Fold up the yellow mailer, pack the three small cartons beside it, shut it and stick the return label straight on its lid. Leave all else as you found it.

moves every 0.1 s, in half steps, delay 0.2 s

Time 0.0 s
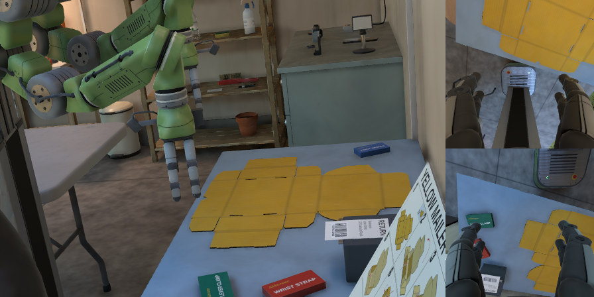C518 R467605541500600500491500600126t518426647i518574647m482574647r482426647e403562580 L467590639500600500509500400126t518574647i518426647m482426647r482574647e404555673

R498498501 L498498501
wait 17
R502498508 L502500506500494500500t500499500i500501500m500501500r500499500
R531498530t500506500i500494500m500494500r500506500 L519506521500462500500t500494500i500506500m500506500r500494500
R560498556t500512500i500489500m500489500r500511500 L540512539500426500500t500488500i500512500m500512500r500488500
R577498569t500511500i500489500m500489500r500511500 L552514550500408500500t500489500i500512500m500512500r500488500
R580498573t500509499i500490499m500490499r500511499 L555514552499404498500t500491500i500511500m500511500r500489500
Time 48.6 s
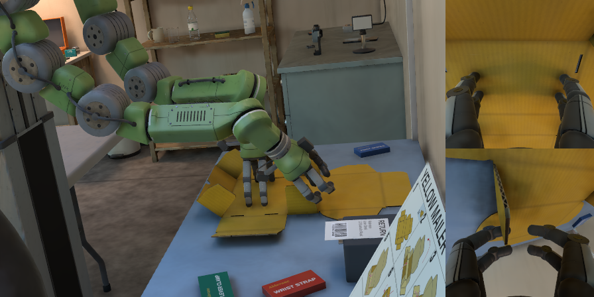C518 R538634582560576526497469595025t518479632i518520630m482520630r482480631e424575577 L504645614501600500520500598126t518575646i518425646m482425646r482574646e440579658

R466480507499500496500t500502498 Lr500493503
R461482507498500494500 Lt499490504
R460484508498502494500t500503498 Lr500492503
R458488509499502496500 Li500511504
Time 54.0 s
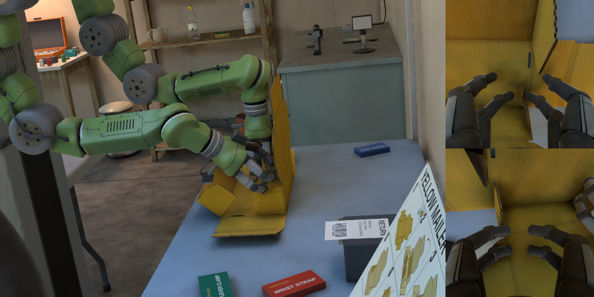C518 R510627588574564522492475597024t518480631i518520630m482520630r482480631e388581583 L508639634500600500519500598076t518546647i518454646m482487645r482514645e438581666

Lm500512496r500486495
Rt500495503 Lm500515494r500485493
R497506502t501500502i500497500m500497500r500503500 Lm500516493r500483491
R487480502500502500500t501502499i500496498m500496498r500504498 L500502500m500517491r500483491
R470454502497506499500t500509495i500487493m500487493r500514493 L500504500
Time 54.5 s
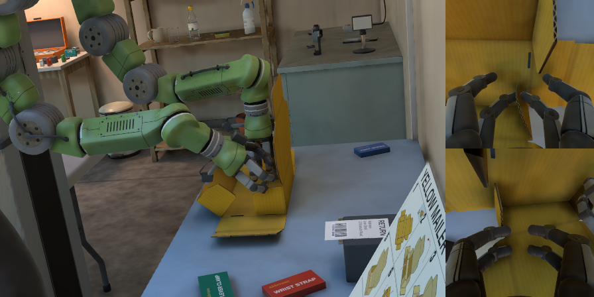C518 R510627588574564522492475597024t518480631i518520630m482520630r482480631e387581583 L508639634500600500519500598076t518546647i518454646m482493645r482508645e438581666

R441458502489512498500t500516490i500478487m500479487r500522487 Lm500517491r500483491
R415486503482518498500t500515491i500480488m500480488r500520488 L494506502
R405502502479522498500t500495504i500509506m500509506r500491506
R406506501479522498500
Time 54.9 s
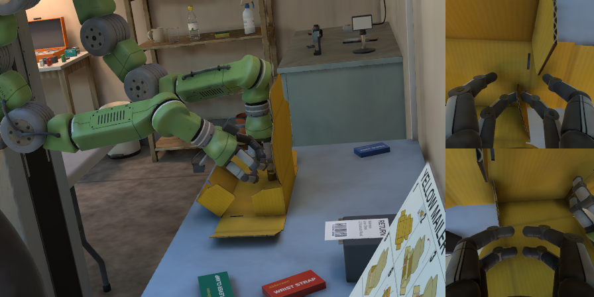C518 R501621587575565514498481598000t518491625i518505622m482506623r482494624e374578584 L508640633500600500519500598076t518546647i518454646m482494644r482508644e438581666

R405510500479522498500t500492505
R411516501481522496500
R437538500485516496500m500502501
R470562499
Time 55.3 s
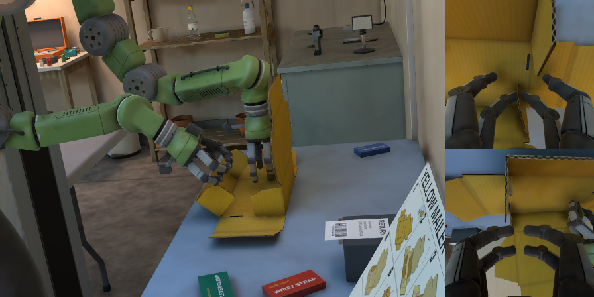C518 R479622587576564490516497599017t518484630i518516630m482516630r482484630e357573575 L508640634501600500519500598076t518546647i518454646m482494644r482508644e438581666

R514570495
R545560491
R539536493
hold
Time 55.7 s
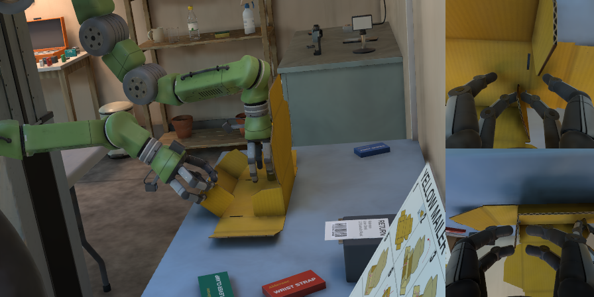C518 R479634586577562486519500598018t518483631i518517630m482517630r482483631e361576575 L508640633501600500519500598076t518546647i518454646m482494644r482508644e438581666

hold
hold
hold
hold
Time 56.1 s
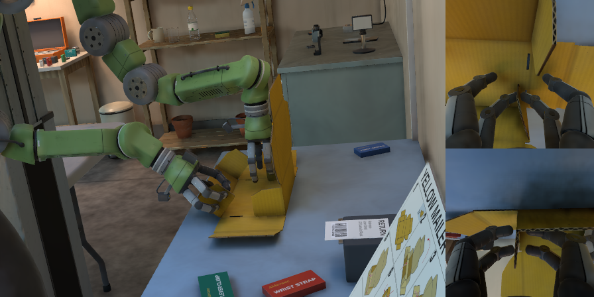C518 R482637585577563485519500598018t518483631i518517630m482517630r482483631e362577576 L508640634501600500519500598076t518546647i518454646m482494644r482508644e438581666

R499500503t500506500i500495500m500495500r500505500
hold
Rm500495500r500505500
Rt500503500i500495500m500495500r500505500
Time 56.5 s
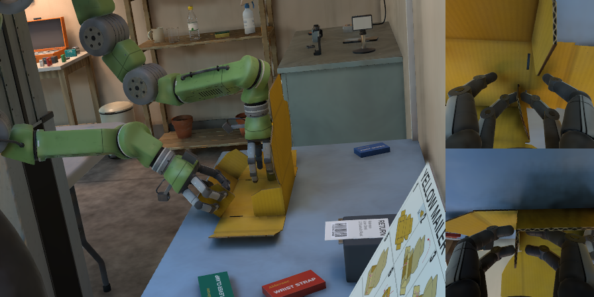C518 R482637585577563486519500598010t518488631i518514630m482514631r482486631e362577576 L508640634501600500519500598076t518546647i518454646m482494644r482508644e438581666

Rt500503500i500495500m500495500r500505500
Rt500503500m500495500r500505500
Rt500504500i500495500m500495500r500505500
Rt500499499i500498500m500499499r500501499
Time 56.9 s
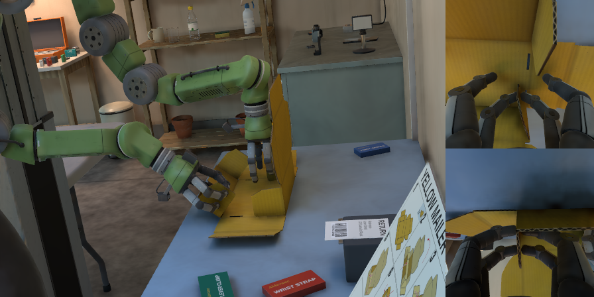C518 R482637585577563486519500598001t518491631i518508630m482508631r482492631e362577576 L508640633501600500519500598076t518546647i518454646m482494644r482508644e438581666

Rt500506495i500490493m500488492r500511492
Rt500514489i500480484m500478483r500522483
Rt500519485i500474477m500472476r500528476
Rt500518486m500473477
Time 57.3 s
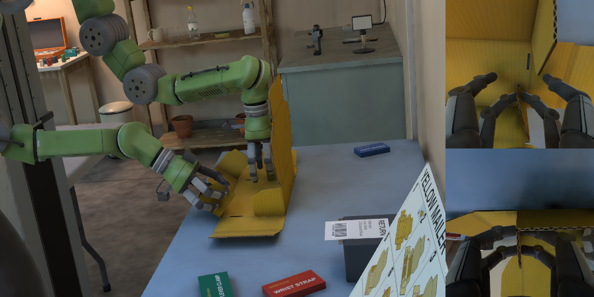C518 R482637585577563486519500598000t518492629i518506629m482507630r482492630e362577576 L508640633501600500519500598076t518546647i518454646m482494644r482508644e438581666

hold
R499498503
hold
R501498504
R506500501501500509500
R512500499504502524500
R516502499507502534500
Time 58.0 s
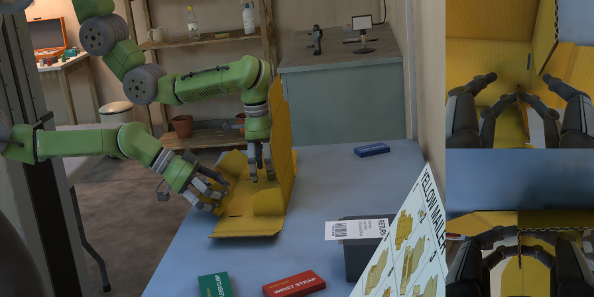C518 R482637585575564486519500598000t518493629i518507629m482507630r482492630e363577576 L508640633501600500519500598076t518546647i518454646m482494644r482508644e438581666

R519504499508500540500
R519506499509498542500
R517508500509500542500
R516510499509500542500
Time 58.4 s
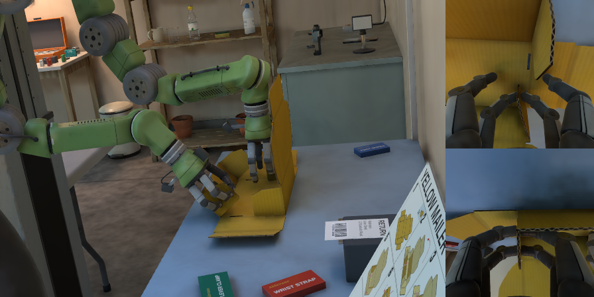C518 R485638585558580489519500598000t518493629i518507629m482507630r482493630e375577581 L508640634501600500519500598076t518546647i518454646m482494644r482508644e438581666

R516512499508500543500
R514514500507500542500
R512514499507500542500
R512516499509500542500
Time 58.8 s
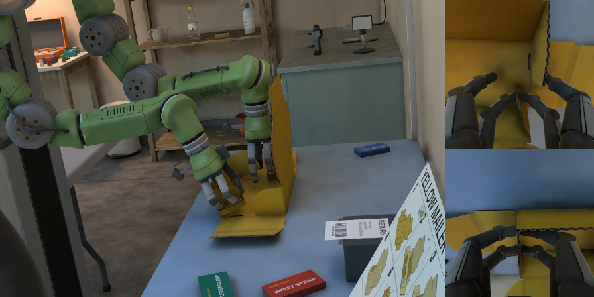C518 R488641584533594494518500598000t518493629i518507629m482507630r482493630e393576583 L508640634501600500519500598076t518546647i518454646m482494644r482508644e438581666

R512518499509502542500
R509514499505502533500
R503508501502500518500
hold
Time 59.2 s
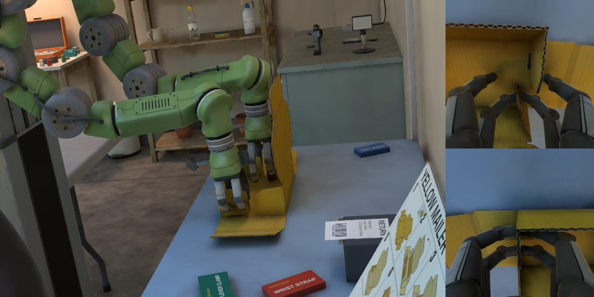C518 R489644584504600500519500598000t518493629i518507629m482507630r482493630e412573583 L508640634501600500519500598076t518546647i518454646m482494644r482508644e438581666

L496504501
hold
hold
Lt500481500i500516501m500509496r500486495
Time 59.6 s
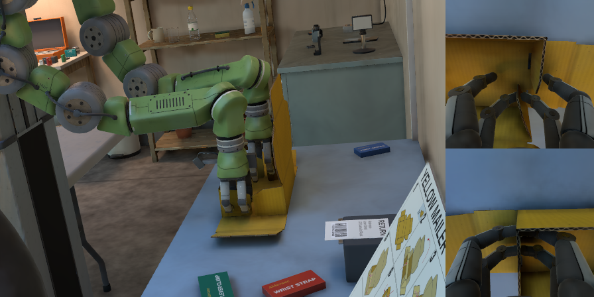C518 R490644584500600500518500598000t518493630i518507629m482507630r482492630e413572583 L508640634501600500519500598076t518546647i518454646m482494644r482508644e438581666

Lt500478502i500512502m500514493r500484493
Lt500478501i500519498m500517491r500483492
Lt500478499i500519497r500483491
Lt500479496i500518496m500517490
Li500515497
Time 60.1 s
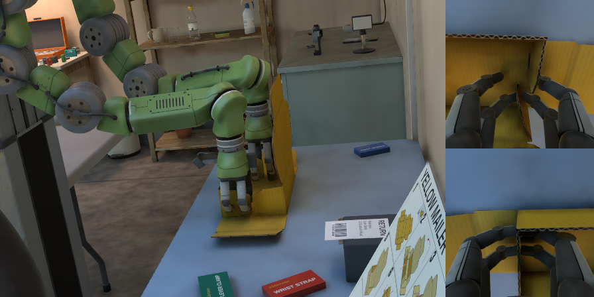C518 R490644584500600500518500598000t518493630i518507629m482507630r482492630e413572583 L508640634501600500519500598037t518523648i518470647m482494644r482508644e438581666

Li500514497r500483491
Rt500517487r500528476 Li500513497
hold
Lt500498499i500514495m500507497r500488496
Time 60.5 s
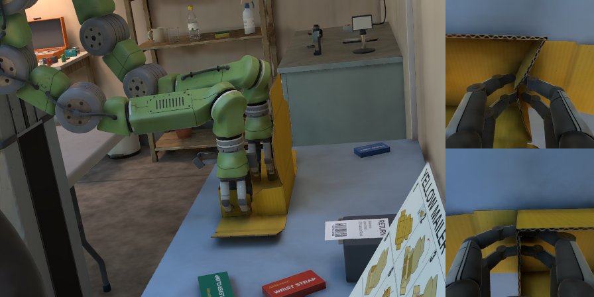C518 R490644584500600500518500598000t518493630i518507629m482507630r482492630e413572583 L508640634501600500519500598002t518506645i518488643m482494643r482509644e438581666

Lt500495499i500514495m500511496r500486495
Lt501492498m500514495
Lt501489497m500515494r500484494
Rt500513491i500479484m500478484r500523483 Lt501486494m500516492r500483492
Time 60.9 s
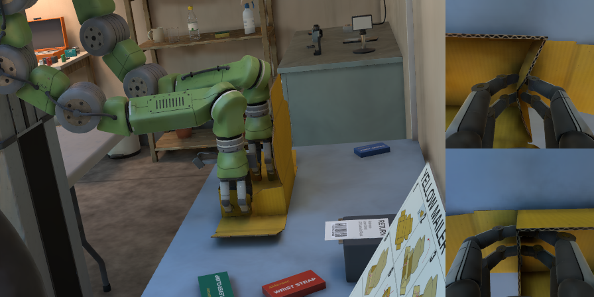C518 R490644584500600500518500598000t518493630i518507629m482507630r482492630e413572583 L508640633501600500519500598000t518508646i518493643m482493644r482508644e438581666

Rt500505497i500492495m500491495r500509495 L497514502t501485492m500517490r500482491
Rt500499500i500500501m500500501r500501500 L497524502t501485490
Ri500501500m500501500r500499500 L495532503t500485490
Rt500498500i500502500m500502500r500498500 L495538503t500486490m500517490r500483491
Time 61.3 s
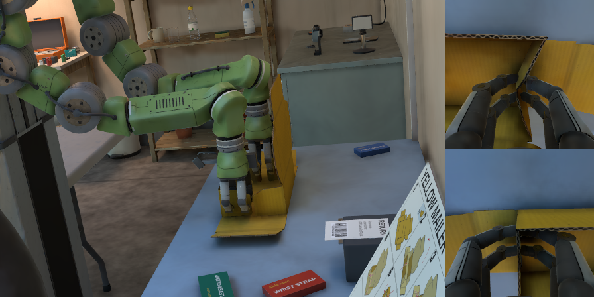C518 R490644584500600500518500598000t518492630i518507630m482507630r482492630e413572583 L508640634501600500519500598000t519505646i518491644m482494644r482508644e438581666

Rt500498499i500503499m500502499r500498499 L496546505m500517491r500483491
R502498499t500494500i500507500m500507499r500494499 L496550505
R504470499t500489501i500511501m500511500r500489500 L495548503
R504440499t500492501
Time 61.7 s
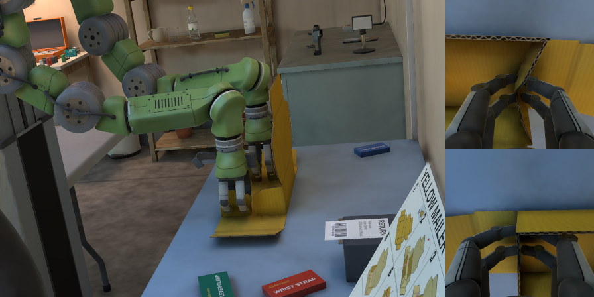C518 R489644584500600500518500598004t518489630i518509629m482509630r482490630e413572583 L508642634502600499519500598000t518503642i518489644m482494642r482508642e438581666

R504422499r500494501
R505424494503502501500t500499500r500498500
R513446459521502498500e505488482
R518470420535500495500i500501500e513494462
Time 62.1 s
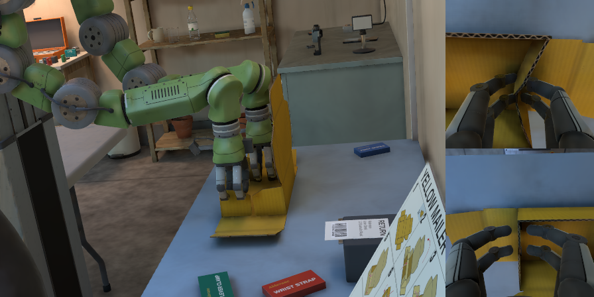C518 R489629584501600501519499598023t518480631i518519631m482520631r482480631e412568583 L509643634502600499519500598000t518503642i518489644m482494641r482508642e438581666

R515494398537498494500e519498453
R510508394533500495500e522498451 L494536502e498504501
R503520398528500495500
R503524401525500495500
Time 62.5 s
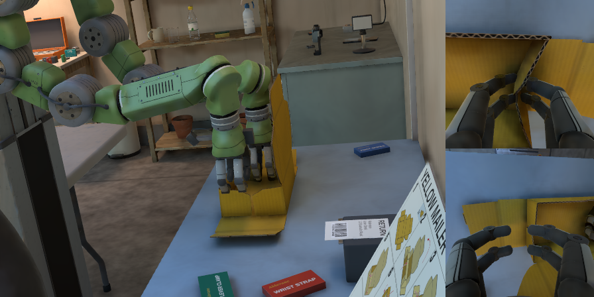C518 R491626569505597522518477596024t518480631i518520631m482520631r482480630e416568574 L509643634502600499520500598000t518503642i518489644m482494641r482508642e438582666

R501546420518500498500
R500564440509500499500
R498550470
hold
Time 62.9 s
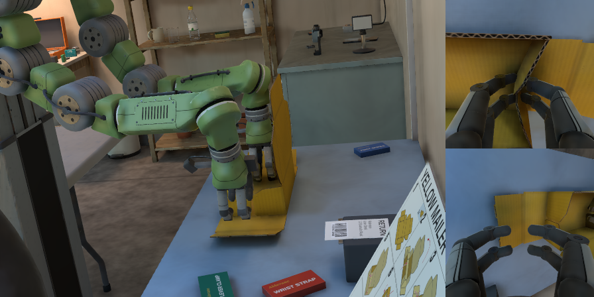C518 R491634550507592539517460590024t518480631i518520631m482520631r482480630e421568564 L509643634502600499519500598000t518503642i518489644m482494641r482508642e438581666

R504504502
hold
hold
hold
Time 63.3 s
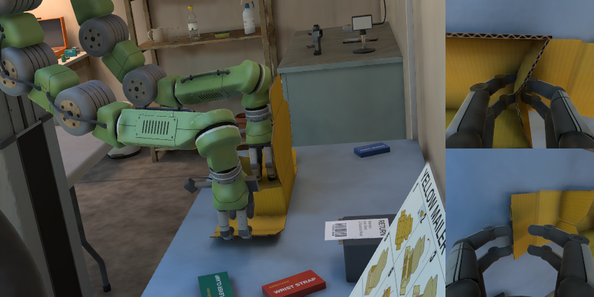C518 R490637548508592539517461590024t518480631i518520631m482520631r482480630e421569563 L509643634502600499519500598000t518503642i518489644m482494641r482508642e438581666

hold
hold
R506504501
R508506502
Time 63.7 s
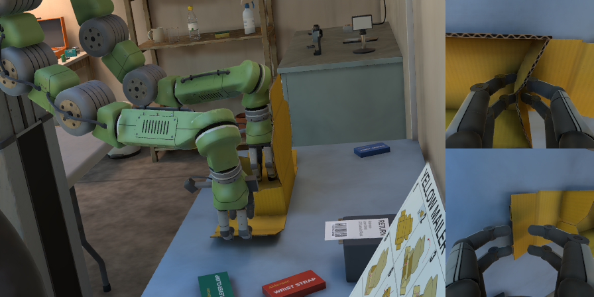C518 R490637548508592538517461590024t518480631i518520631m482520631r482480630e421569564 L509643634502600499519500598000t518503642i518489644m482494641r482508642e438581666

hold
R507502500
hold
R504502499
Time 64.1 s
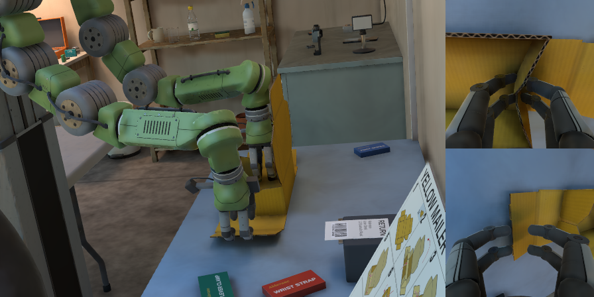C518 R491637548508592538517461590024t518480631i518520631m482520631r482480630e422569563 L509643634502600499519500598000t518503642i518489644m482494641r482508642e438581666

R504504499
R503522501
R503544501500502500500
R501548502
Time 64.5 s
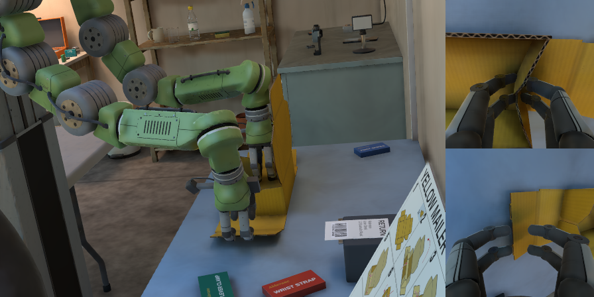C518 R491639548508592538517461590024t518480631i518520631m482520631r482480630e422569563 L509643634502600499519500598000t518503642i518489644m482494641r482508642e438581666

R502536503
R508520519
R510510536
R511508544495500503500
